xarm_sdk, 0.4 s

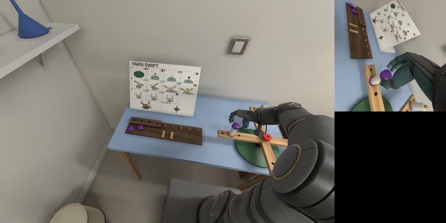R 414 -79 175, 2 0 -100, 79 61 1, 37, tips 13 15 105, 18 64 105, 3 64 105. Base. Camera 16 171 682, 64 11 -76, 17 -99 0
arm.set_servo_cartesian([413.7, -79.3, 174.7, 179.3, 0.9, 127.6])
arm.set_gripper_position(390)
arm.move_thumb(12.6, 14.7, 104.5)
arm.move_index(17.9, 64.3, 105.4)
arm.move_middle(3.2, 64.2, 105.5)
base.move(0.0, 0.0, 0.0)

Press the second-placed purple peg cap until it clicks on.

arm.set_servo_cartesian([413.6, -79.7, 190.1, 179.3, 1.0, 127.7])
arm.set_gripper_position(387)
arm.move_thumb(12.7, 15.1, 104.5)
arm.move_index(17.8, 64.4, 105.4)
arm.move_middle(3.3, 63.8, 105.4)
base.move(0.2, 0.0, 0.0)
